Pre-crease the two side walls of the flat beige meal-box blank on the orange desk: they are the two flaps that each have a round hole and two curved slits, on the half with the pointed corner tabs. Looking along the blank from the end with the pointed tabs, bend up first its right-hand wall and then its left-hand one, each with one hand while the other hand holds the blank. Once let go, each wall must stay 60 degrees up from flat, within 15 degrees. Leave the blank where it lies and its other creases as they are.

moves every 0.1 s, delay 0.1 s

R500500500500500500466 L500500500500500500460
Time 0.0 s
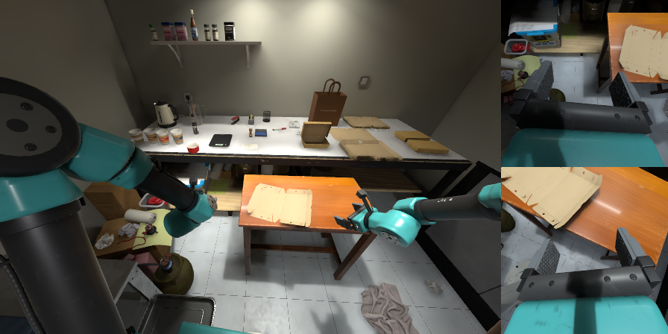C537 R602644363475560576586477546094 L451631371504549587598516487094

R495502502500499500500 L503503503499501501460
R487504505499497501500 L509507509496504501460
R478507509499494502500 L515513516493507502460
R471509513499491503500 L520517521491509503460
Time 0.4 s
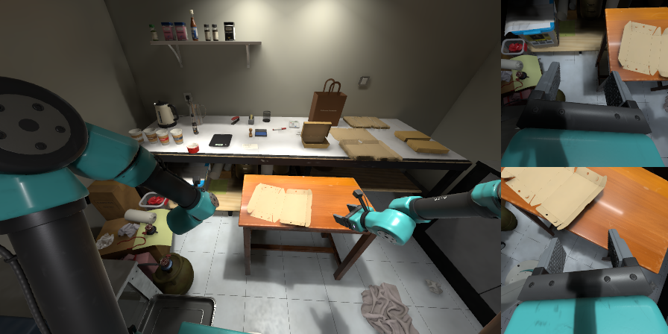C537 R598645365472561575584478549066 L453633374507553585597517482069

R465512515498490504500 L525521525490511503460
R461513516498490503500 L527523527490513503460
R460513517499489503500 L528523528490514503460
R460513517499489503500 L529523529490514502463
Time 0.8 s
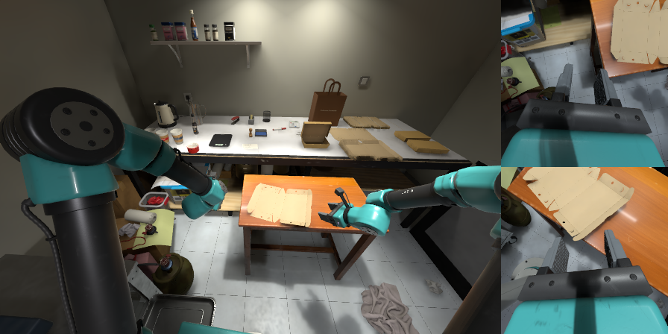C537 R582651372459561568577484562060 L464643385517565574591518463033

R461514517498489503500 L530524529490515501500
R460514517498489502500 L530524529491516500500
R460514517498490502500 L530523529493517499500
R460513516498490501500 L530523529493517498500
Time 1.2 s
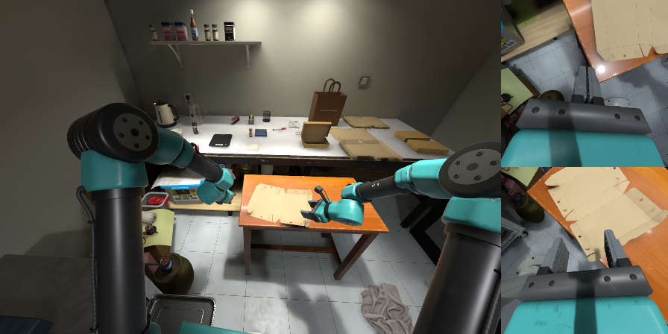C537 R564657379446561558566488574060 L478653398532575559580513441000

R461514516499490501500 L530523529494516497500
R461515517499490501500 L530522528496517497500
R462516516498491501500 L531521528497517496500
R461516516498491500500 L530522528497517495500
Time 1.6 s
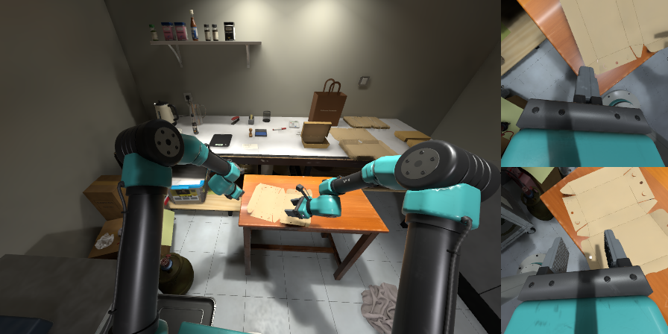C537 R547663387437561547554491584060 L491663410547577542562505422000

R463517516499492500500 L529523526499517494500
R462519516499492500500 L528524525500517494500
R464521515499492500500 L528523522500517494500
R465523514498492500500 L528524521501517493500
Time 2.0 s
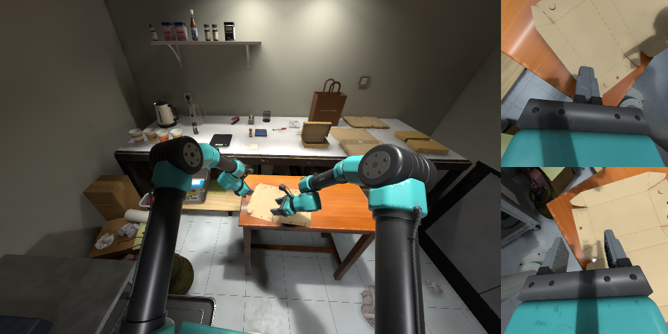C537 R530671394431562537543493590060 L504673421562574526540499409000

R469523513498494499500 L526523518502515493500
R472522511499495499500 L522521515503513493500
R478517508499496499500 L517516512503510494500
R484513506499497500500 L512512509502507496500
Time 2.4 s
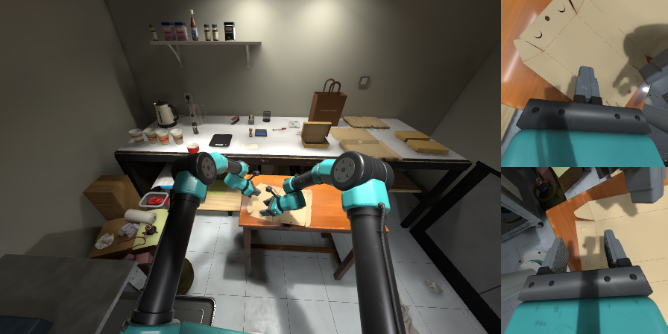C537 R517681399429564529534495594060 L514683429573567514519499402000

R491507504500498500500 L508506505501504498500
R495504503 L505504503501502499500
R497502501 L502502501501501499500
hold
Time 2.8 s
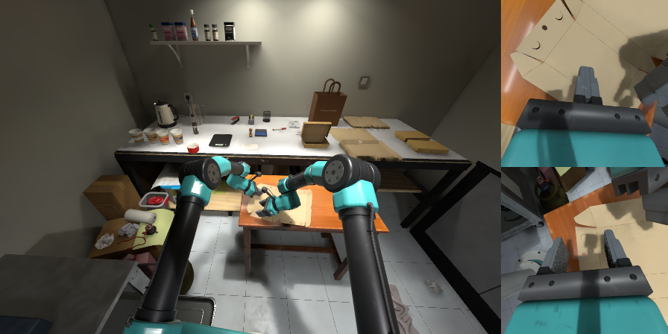C537 R513684401428564527532496595060 L517686431576565510513500401000

L500500501
hold
hold
R501501500 L501501499
R504508498 L503507497500501500500
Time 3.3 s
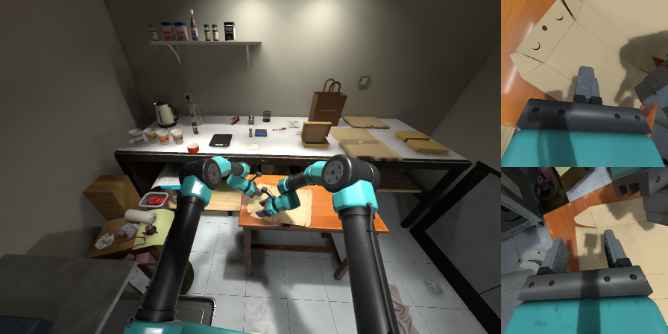C537 R513684401428564527532495595060 L517686431576564510513500401000

R506515496500501500500 L505514496500502500500
R504518497 L504517497
R502518500 L501516499
R501514502 L500512500
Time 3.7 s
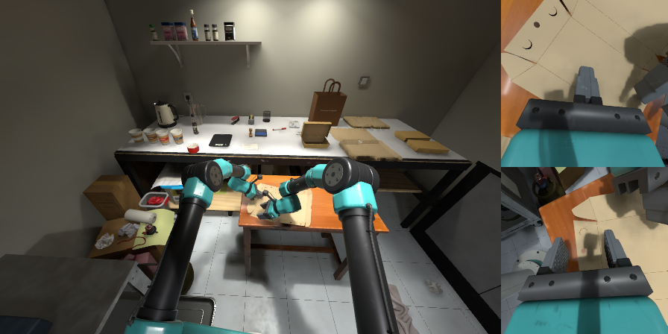C537 R514690400428564528533495594060 L519691430576564509512500401000

R501509503 L500509500
R502505506
R503503509
R503502509
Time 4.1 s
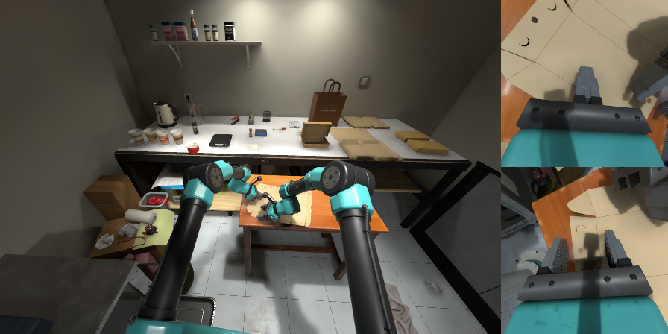C537 R515693401428564527532496595061 L519693430576564509512501401000

R502500507
R501497505
R501494504
R501492504
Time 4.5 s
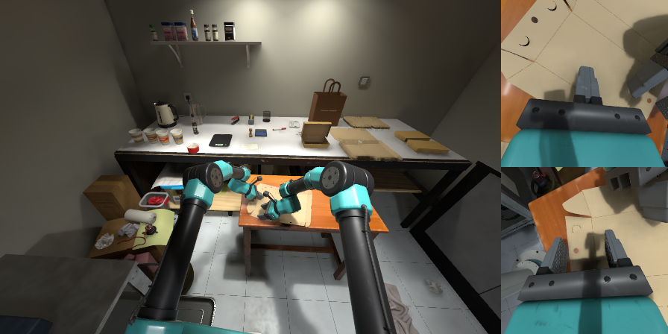C537 R516693402428564526532497595061 L519693430576564509512501401000

R501490505
R502489507
R502489509
R503491511
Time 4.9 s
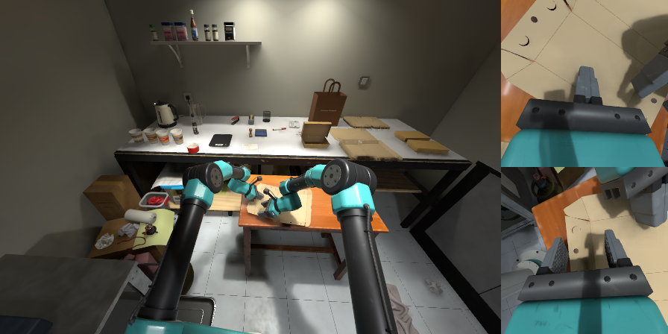C537 R516689404428564527532496595061 L519693430576564509512501401000

R504494514
R504498513
R503499511
R502499507
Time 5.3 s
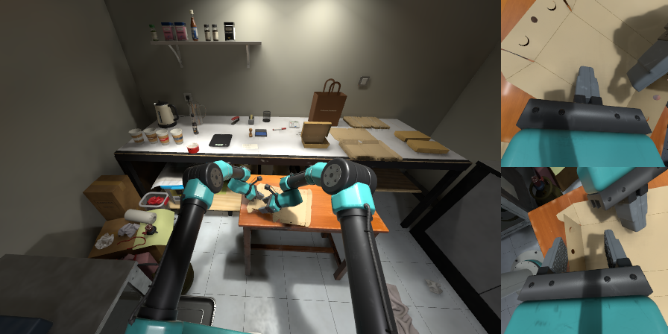C537 R517686408428564527532496595060 L519693430576564510512501401000

R501499503
R500499495
R500498489
R503495486
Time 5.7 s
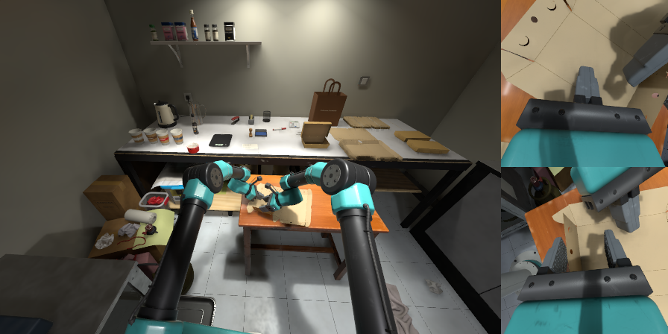C537 R518686409428564528532496594060 L519693430576564510512501401000

R505492486
R505493490
R503496496
R501499498
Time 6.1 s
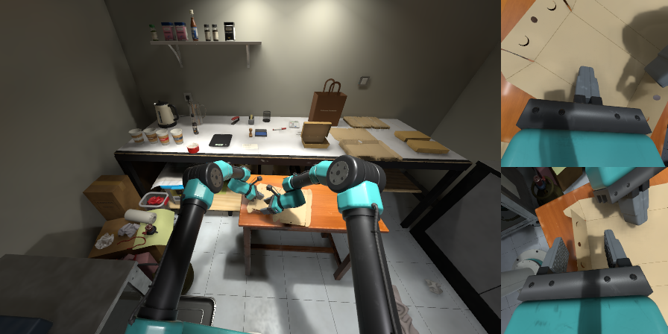C537 R520683404428564528533495594060 L519693430576564509512501401000

hold
hold
hold
R501493502499500500530
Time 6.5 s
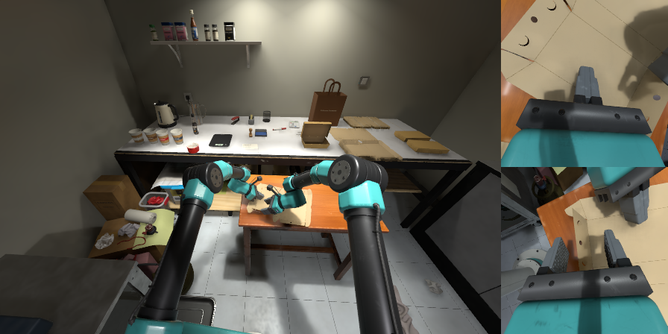C537 R520683403428564528533495594060 L519693430576564509512501401000

R503486504
R509485513
R514489524499500501500
R516494534498500501500
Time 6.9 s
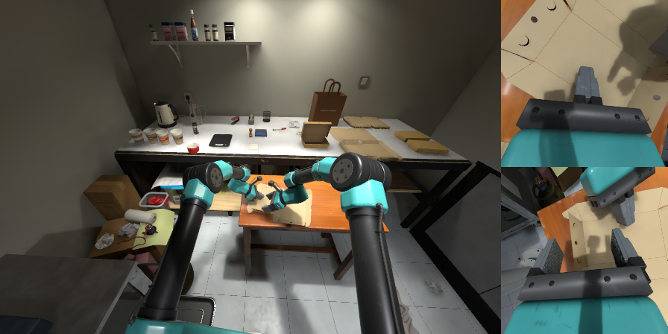C537 R523677407428564527533496594085 L519693430576564510512501401000

R515498540
R513500544499500500500
R511501545498500501500
R509502546
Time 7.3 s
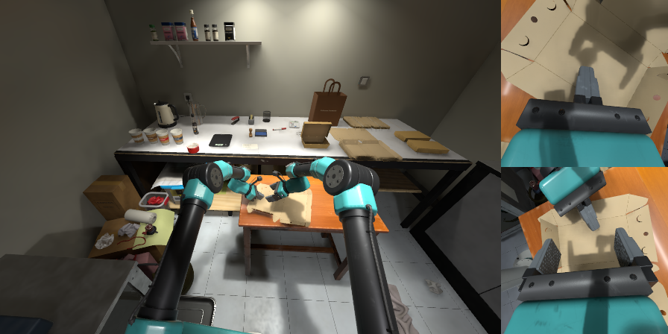C537 R529676425428564525532499595090 L519693430576564510512501401000

R508504546499500500500
R505506542499500500500
R502509537499501501500
R499514526
